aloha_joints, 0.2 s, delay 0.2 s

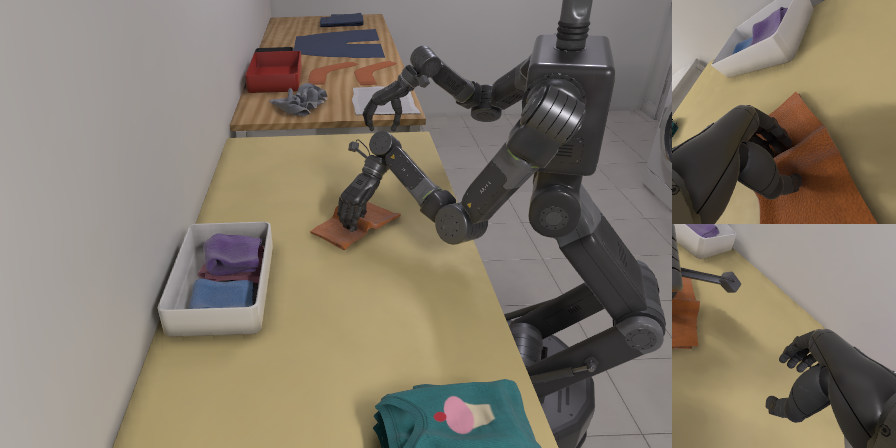R joints 39 35 -29 120 40 -89 23, 474 -159 182, 8 3 -100, 92 38 9, 50, tips 15 14 124, 21 79 125, 4 79 125, -12 80 121, -28 82 109. L joints 27 -1 -33 90 -29 -112 83, 476 129 19, 3 3 -100, -45 -89 -4, 37, tips 14 -13 124, 21 -65 126, 4 -65 125, -13 -62 122, -28 -90 109. Torso joints 304. Base. Camera 55 1353 823, 30 -79 -53, -94 -34 -3
[0.477, -0.024, -0.580, 1.572, -0.502, -1.958, 1.456, 0.38, 0.014, -0.013, 0.124, 0.021, -0.065, 0.126, 0.004, -0.065, 0.125, -0.013, -0.062, 0.122, -0.028, -0.090, 0.109, 0.683, 0.608, -0.506, 2.096, 0.700, -1.546, 0.407, 0.52, 0.015, 0.014, 0.124, 0.021, 0.079, 0.125, 0.004, 0.079, 0.125, -0.012, 0.080, 0.121, -0.028, 0.082, 0.109, 0.304, 0.000, 0.000, 0.000]

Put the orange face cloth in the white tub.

[0.471, -0.021, -0.584, 1.565, -0.506, -1.953, 1.460, 0.23, 0.015, -0.021, 0.124, 0.021, -0.056, 0.126, 0.004, -0.058, 0.125, -0.013, -0.053, 0.121, -0.028, -0.090, 0.109, 0.685, 0.607, -0.507, 2.094, 0.700, -1.547, 0.407, 0.52, 0.015, 0.014, 0.124, 0.021, 0.079, 0.125, 0.004, 0.080, 0.125, -0.012, 0.080, 0.121, -0.028, 0.082, 0.109, 0.304, 0.000, 0.000, 0.000]
